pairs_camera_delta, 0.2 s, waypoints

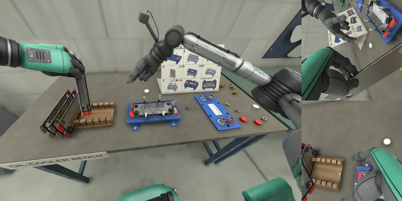R -84 -85 414, -69 71 12, -10 -25 96, 96, tips 15 -10 124, 24 103 125, 6 104 126, -10 40 66, -22 39 59. L -269 -92 362, -13 5 99, -98 15 -13, 0, tips 15 -40 124, 23 -54 125, 5 -53 126, -10 -42 56, -22 -42 51. Base. Head -14 37. Camera 1296, 3 -72 -70

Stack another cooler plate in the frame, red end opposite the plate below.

R: position x=-11 y=-7 z=-5 rotation rx=-11.7 ry=-7.1 rz=+13.1 grip=-1 thumb thumb_x=+0 thumb_y=+1 thumb_z=+0 index index_x=+0 index_y=+0 index_z=+0 middle middle_x=+0 middle_y=+0 middle_z=+0 ring ring_x=+0 ring_y=+0 ring_z=-1 little little_x=+0 little_y=+0 little_z=+0 | L: position x=+56 y=-8 z=-5 rotation rx=+0.1 ry=-3.4 rz=-3.8 thumb thumb_x=+1 thumb_y=-17 thumb_z=-6 index index_x=-2 index_y=+8 index_z=-3 middle middle_x=+0 middle_y=+8 middle_z=-4 ring ring_x=+0 ring_y=+0 ring_z=+0 little little_x=+1 little_y=+1 little_z=+1 | base forward=+0 left=+0 turn_left=+0.0
